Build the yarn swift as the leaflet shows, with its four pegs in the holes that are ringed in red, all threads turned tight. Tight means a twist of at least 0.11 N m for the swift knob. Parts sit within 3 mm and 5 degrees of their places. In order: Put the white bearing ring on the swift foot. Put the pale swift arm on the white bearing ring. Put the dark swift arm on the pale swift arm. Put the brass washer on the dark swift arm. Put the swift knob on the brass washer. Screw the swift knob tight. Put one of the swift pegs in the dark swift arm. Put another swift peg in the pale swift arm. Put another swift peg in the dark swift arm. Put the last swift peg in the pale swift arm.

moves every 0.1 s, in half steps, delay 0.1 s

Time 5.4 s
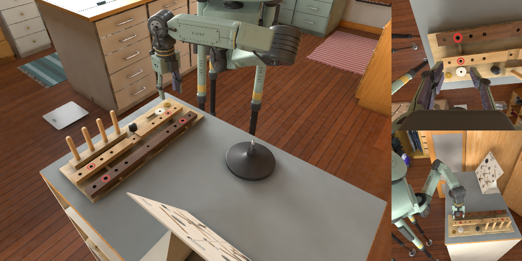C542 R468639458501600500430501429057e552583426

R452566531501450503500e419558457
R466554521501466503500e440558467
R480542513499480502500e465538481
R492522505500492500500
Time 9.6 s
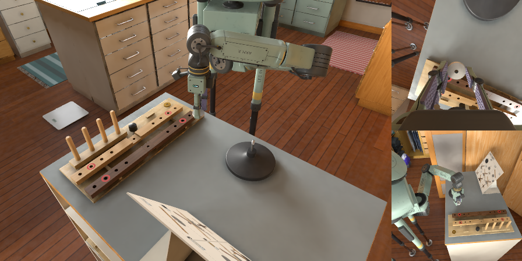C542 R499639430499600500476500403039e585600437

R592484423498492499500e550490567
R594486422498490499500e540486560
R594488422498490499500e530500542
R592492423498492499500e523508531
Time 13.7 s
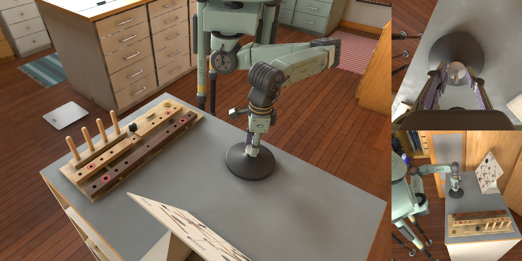C542 R539651398500600500489500401043e603604459

hold
hold
R497488501500498500500
R491476504500496500500
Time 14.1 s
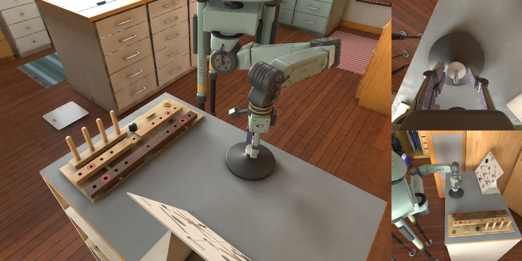C542 R539651398500600500489500401052e603604459

R467474512500490500500
R440480521500482500500
R413486531500476500500
R395492536500470500500
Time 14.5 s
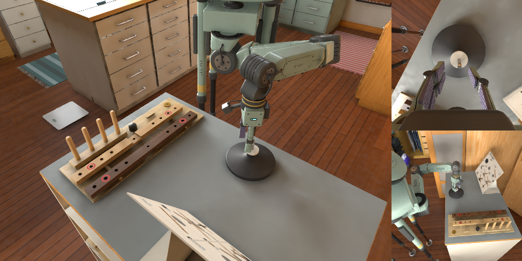C542 R534646400500600500494500400052e601600457

R387498538500466500500
R389500539500466500489e445484440
R385502541501466503500e438504429
R386504540501466503500e431510426
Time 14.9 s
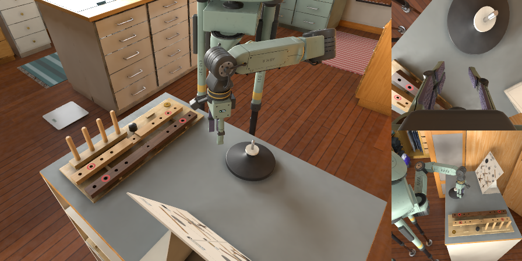C542 R508645409501600500521500402051e589593446

R384504539499466502500e418504428
R383506540500466500500e410506430
R386508540502466501500e405506436
R387508538501466503500e399510442
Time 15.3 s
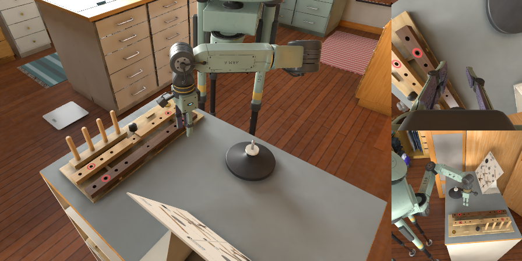C542 R486646416501600499542499409041e571593430

R386510540499466502500e392500454
R390514537499466502500e390514457
R401518535501470503500e398518467
R414522529501474503500e413508481
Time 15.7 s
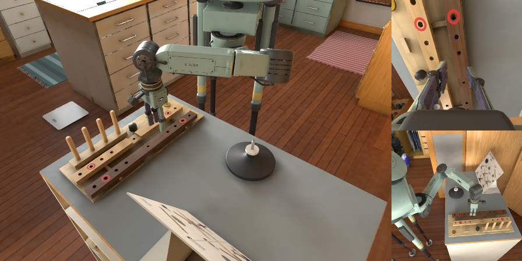C542 R458648426501600499566499425041e547595419

R444524517499484502500
R473522509499492502500
R492514502
hold
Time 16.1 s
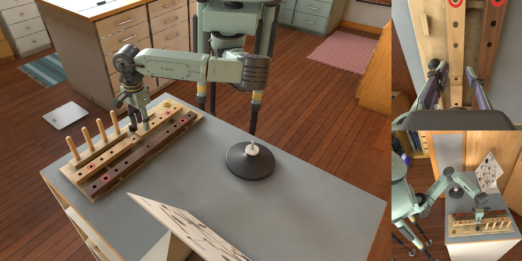C542 R445653431501600500576499435041e534596416

hold
hold
R501516498
R501532498
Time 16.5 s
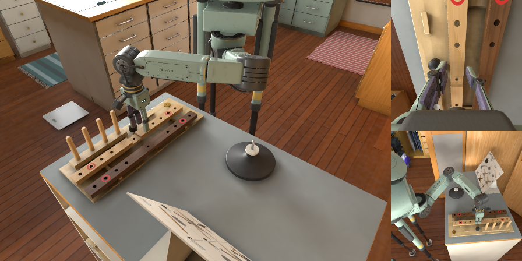C542 R445654431500600499576500435041e534596416

R501536498
R500530500
R499518502
R500506500
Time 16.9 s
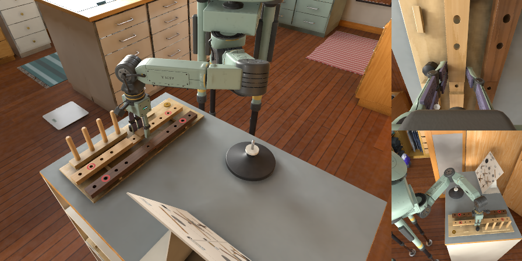C542 R445661430500600500576500435041e534599415

hold
R502500501500500500486
R500500500
hold
hold
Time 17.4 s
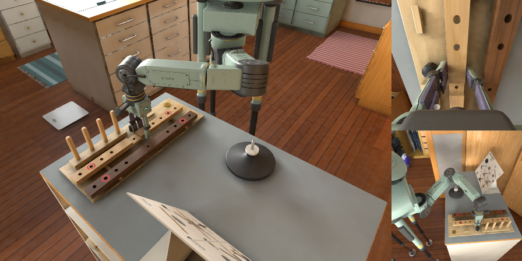C542 R445662430500600500576500435036e534600415

hold
hold
hold
hold
R500482500
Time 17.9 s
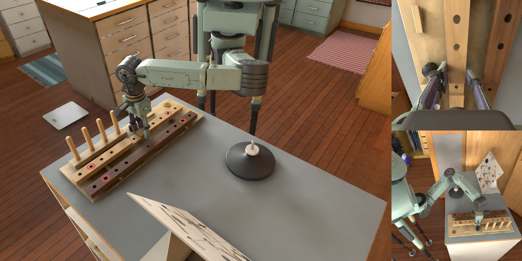C542 R445662430500600500576500435035e534600415

R503462499500498500500
R508444498500496500500
R518434494500490500500
R542428486500478500500
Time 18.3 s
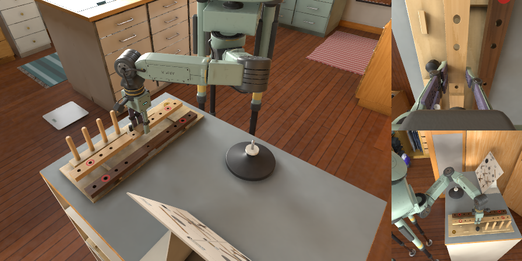C542 R445654430500600500577500436035e535596416

R569428479500464500500
R594442474500452500500e591498521
R607458468500444500500e599518522
R614474465501442498500e604506537
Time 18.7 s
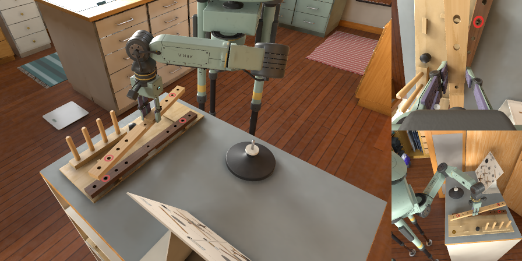C542 R456641427500600500588500453035e549591421

R618480465501440498500e607496552
R615486466501440498500
R617492464501440498500
R618496465501438498500
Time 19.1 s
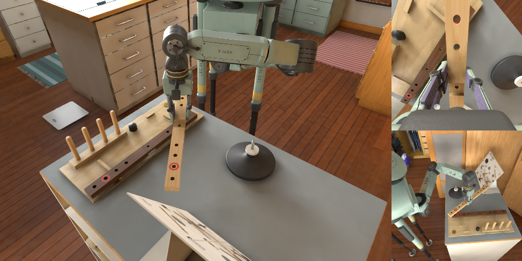C542 R484635419499600500600501501035e572592431

R614496468498440499500
R618498465498440499500
R615502466499442497500e563510570
R604508468501446498500
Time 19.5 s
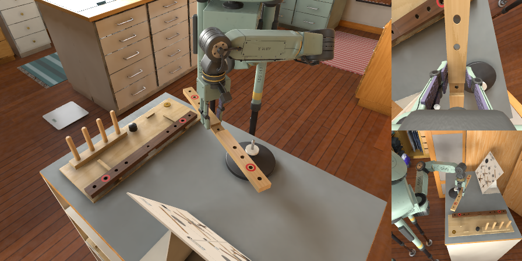C542 R510634411499600500589501546035e591592448

R588512472500454500500
R559518480498468499500
R531520491499484497500
R511512497499496497500
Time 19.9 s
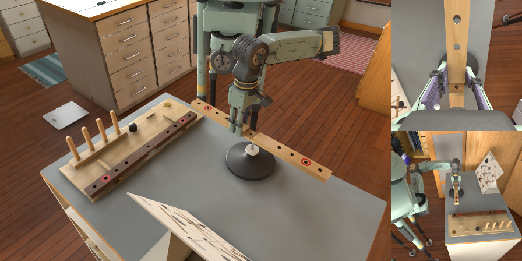C542 R528636406499600500569501572035e600595459

hold
R500500500
hold
hold
hold
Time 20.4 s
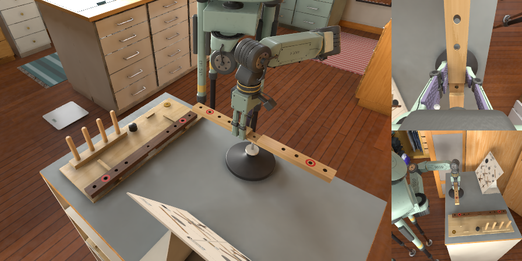C542 R531639405500600500566500575035e600595460

R500502500
R498506499
R497508501
R499510502
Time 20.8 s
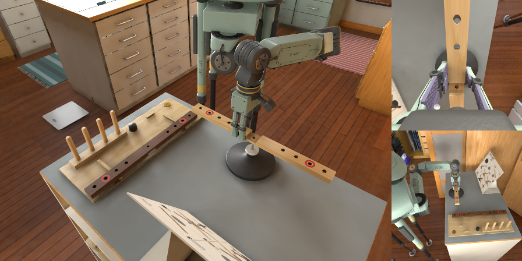C542 R530640405500600500566500575035e600595460

R500510500
R500510500
R500510500498500499500
R500510500
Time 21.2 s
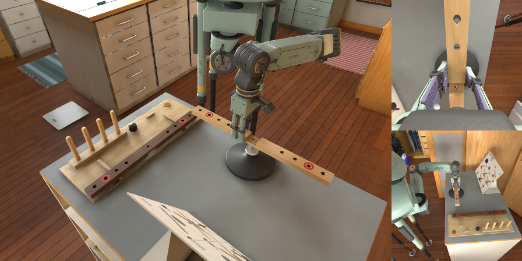C542 R530642405500600500566500575035e601596460

R500510500
R500510500
R502510501
R500510500
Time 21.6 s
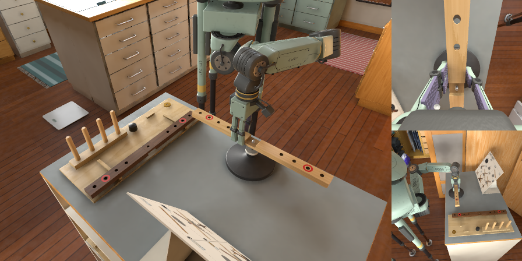C542 R530645405500600500566500575035e601597460

R500510500
R500510500
R500510500
R500510500
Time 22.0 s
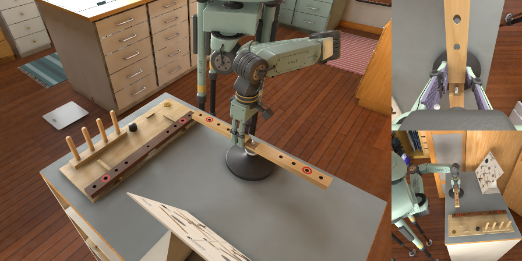C542 R530647405500600500566500575035e601598460

R500510500
R500508500
R500506500500500500512
hold
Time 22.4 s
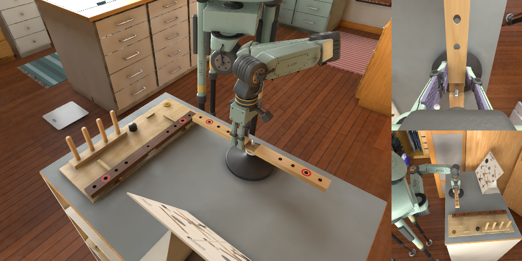C542 R530650405501600500566500575035e602599459

hold
hold
hold
hold
R500480500
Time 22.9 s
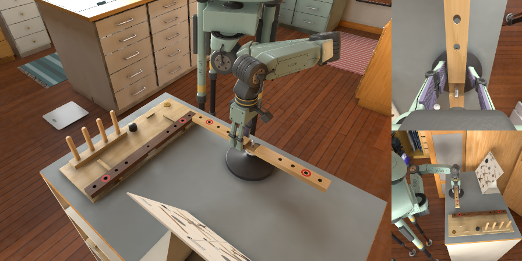C542 R530650405501600500566500575047e602599459

R496462502500502500500
R480460506500512500500
R460466508500526500500
R434478511501542498500
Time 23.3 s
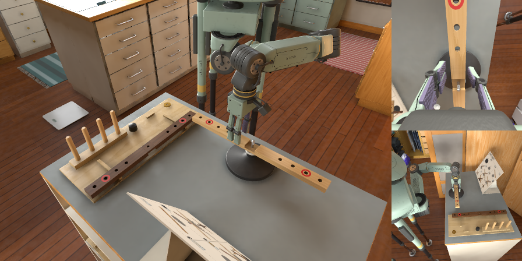C542 R527643406500600499571500571047e600597459

R414488517500554500500e457502436
R403500520502560501500
R402506521502562501496
R402510521500564500500
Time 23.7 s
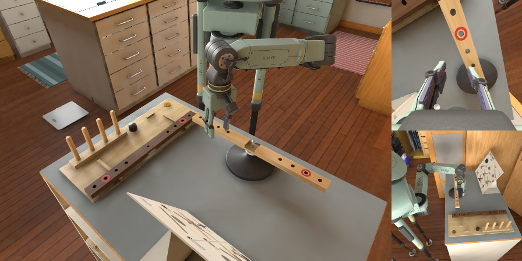C542 R509641409501600500593500536047e592596446

R400514520500566500500
R400516520500564500500
R398516519501562503500
R398518519501564503500e417522441
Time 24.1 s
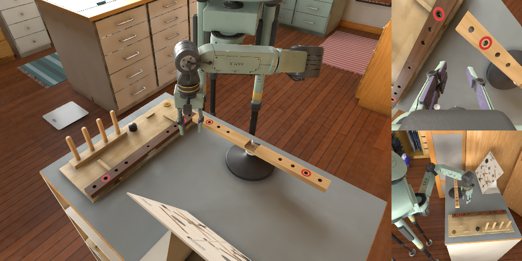C542 R487644414501600500599499488043e576597432

R403522520499562502500e413524446
R411526518499556502500
R419530516501552503500
R446530511501534503500
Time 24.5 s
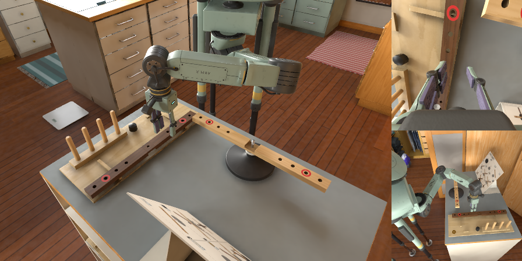C542 R466649418501600500584500445043e557601420

R472528506499518502500
R491516504
hold
R501500498500500500500
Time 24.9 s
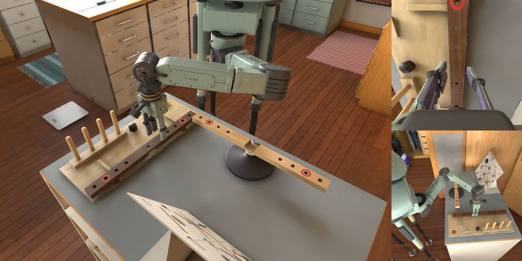C542 R460654420500600500576500435043e550605416

R501500498
hold
R500502500
R500516500
R500530500
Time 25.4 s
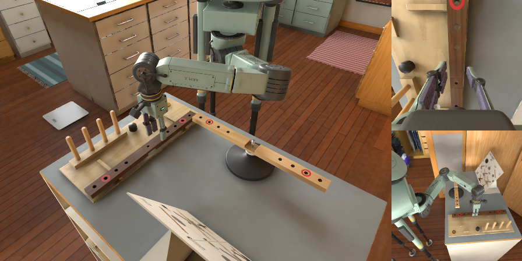C542 R460654419500600500576500435043e550605416

R500536500
R502532501
R502518501
R500506500
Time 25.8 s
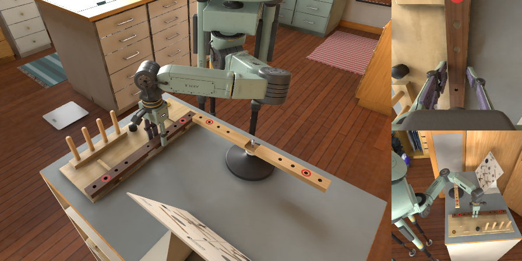C542 R460661419500600500576500435043e550608416

hold
R500500500500500500483
hold
hold
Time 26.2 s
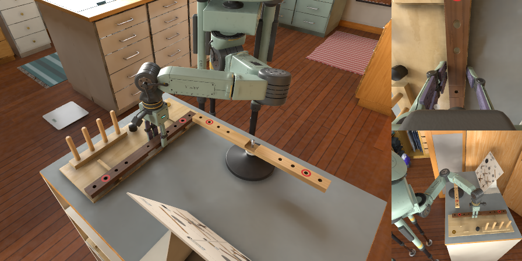C542 R460662419500600500576500435042e550608416

hold
hold
hold
hold
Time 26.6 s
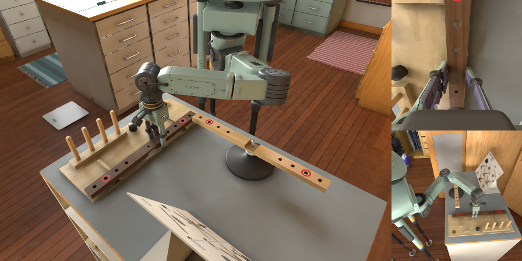C542 R460662420500600500576500435035e550608416

hold
R500482500
R501462498
R503440499
R511424497
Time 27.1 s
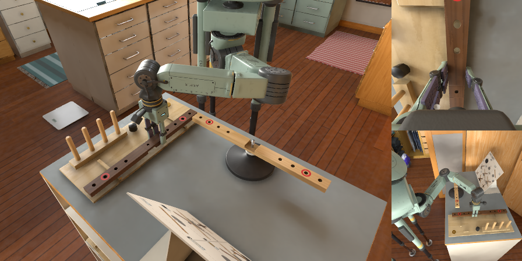C542 R460658419500600500576500435035e550606416

R534416495
R556414493e545476523
R582426490e568486531
R601444485e589466553
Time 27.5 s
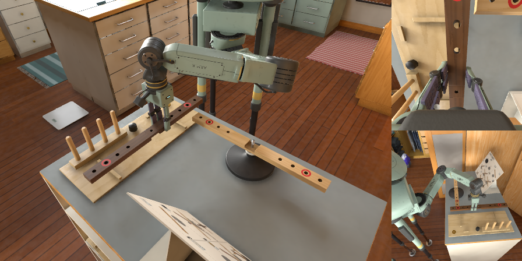C542 R467640418500600500576500435035e556600420

R614462484e600474562
R618478484e596498562
R622492482e599498576
R622500482e592496583
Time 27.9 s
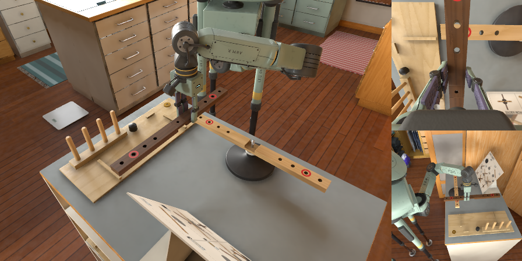C542 R491631415499600500576500435035e576596432

R622502482e585494591
R622506482e575508584
R621510483e565504588
R621512483e557506587
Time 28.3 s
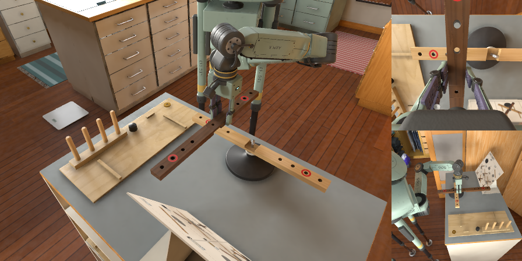C542 R515632412500600500576500435035e595597451

R611516484498500499500e544502581
R594522485e531496571
R565524491e519502545
R534522495e510510518
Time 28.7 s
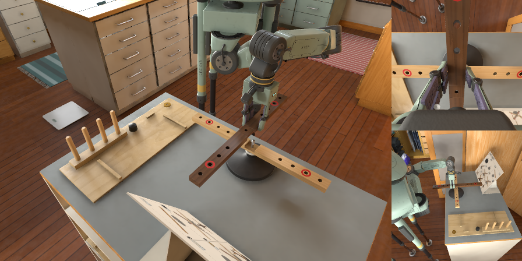C542 R542636408499600500575501434035e605597468

R511514497
R503504499
R500498500500502500500
R500498500
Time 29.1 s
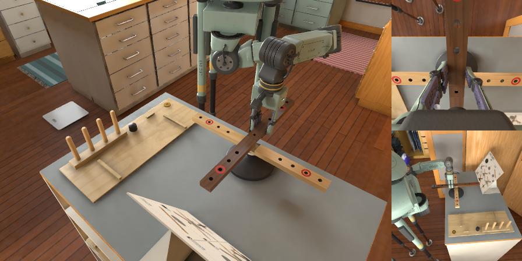C542 R546639407500600500576500434035e607599471

hold
hold
R500500500
R500502500499500502500
R500506500
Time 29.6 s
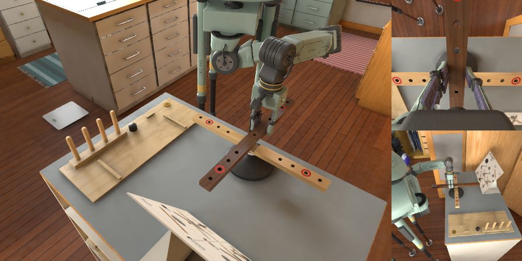C542 R546639407500600500575500434035e607599471

R500508500
R500510500
R499510502
R499510502
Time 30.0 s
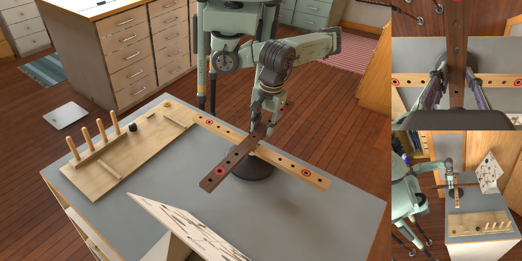C542 R546641407500600500575500434035e607600471

R500510500
R500510500
R500510500
R500510500
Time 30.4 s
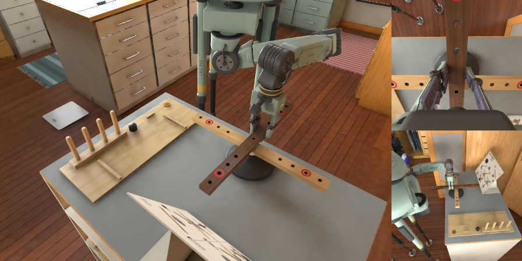C542 R546644407500600500575500434035e608601471

R500510500
R500510500
R500508500
R500506500
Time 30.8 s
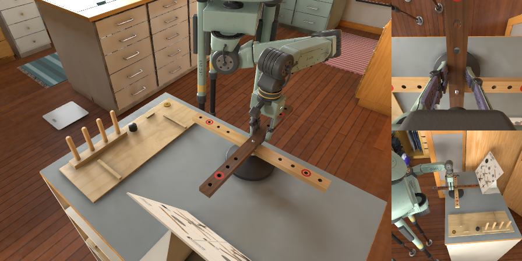C542 R546646407500600500575500434035e608602471

hold
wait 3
R500500500
R500502500
R500502500
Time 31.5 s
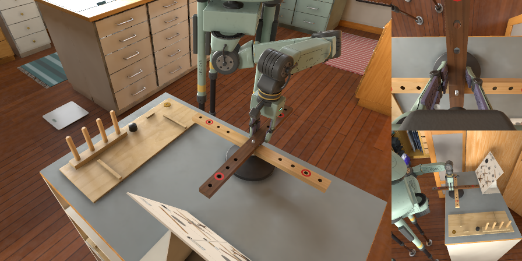C542 R546647407500600500575500434035e608603471

R500502500
R500504500
R500506500
R500508500
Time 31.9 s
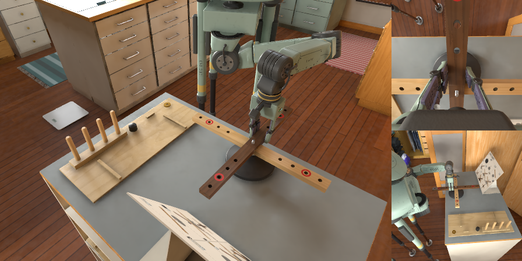C542 R546648407500600500575500434035e608603471

R500508500
R500506500
hold
hold
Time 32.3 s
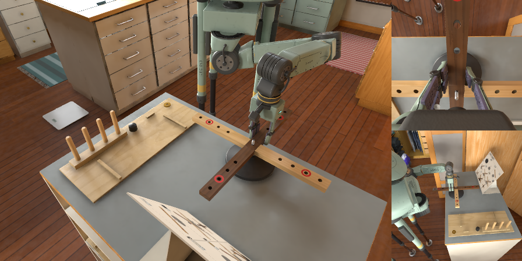C542 R546650407500600500575500434035e609604471

hold
R500500500500500500512
hold
hold
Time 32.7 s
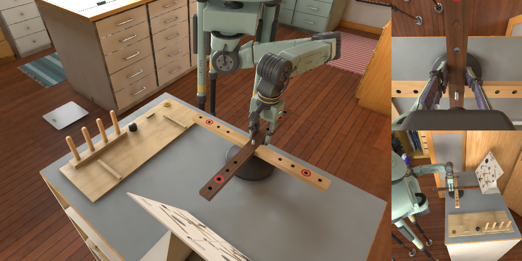C542 R546650407500600500575500434039e609604471

hold
hold
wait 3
R500490500
R500472500
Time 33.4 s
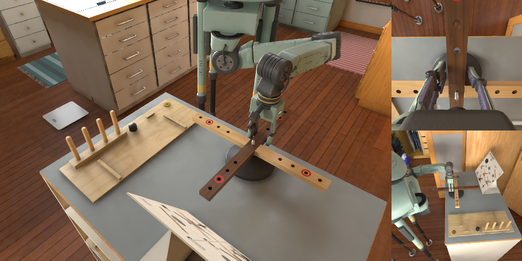C542 R546650407500600500575500434047e609604471

R490456508
R477452518500502500500
R455458538500504500500
R431470558500506500500
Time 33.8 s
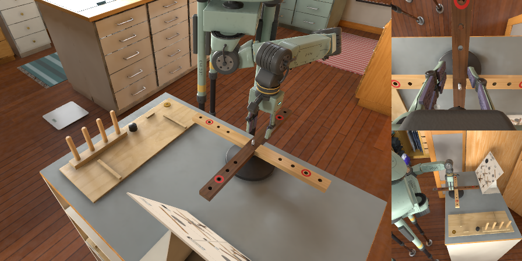C542 R545643408499600500575500434047e607600471

R415484572500508500500
R408494577500508500500
R405502580502508501500
R404508582502508501500
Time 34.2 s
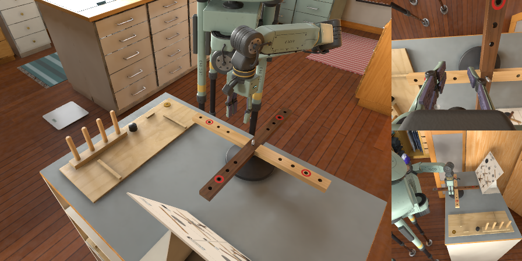C542 R527637423500600499571499430047e604593468

R405512580502508501500e460490435
R405514580502510501500e450506410
R404518579503510502500e433510395
R405520580503508502500e415510391
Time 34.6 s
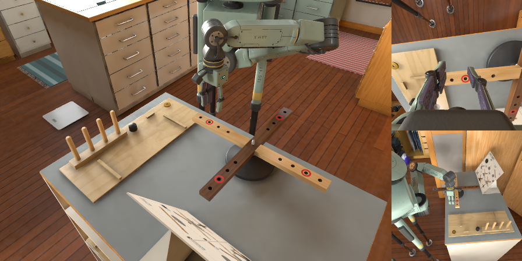C542 R506639441501600499566499425047e595589455

R405522580502508501500e394510390
R404524582501508503500e370512391
R406528578501508503500e356516401
R406534578502508501500e339518414
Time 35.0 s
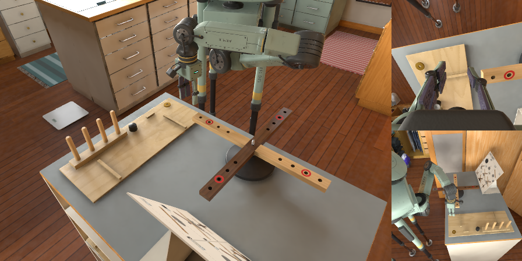C542 R486644458501600499561499421047e571590432

R412542573502508501500e341520437
R423548563502508501500e356528455
R444550548e391538467
R469546528502502504500
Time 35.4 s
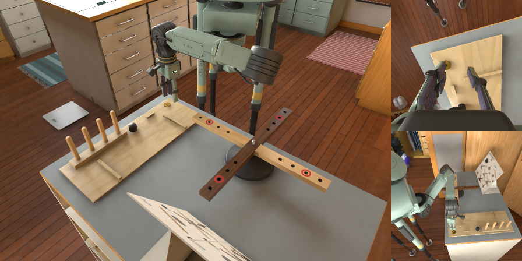C542 R468653474501600499557499418047e538593418

R488532511
R496514502
hold
R500500500500502500500
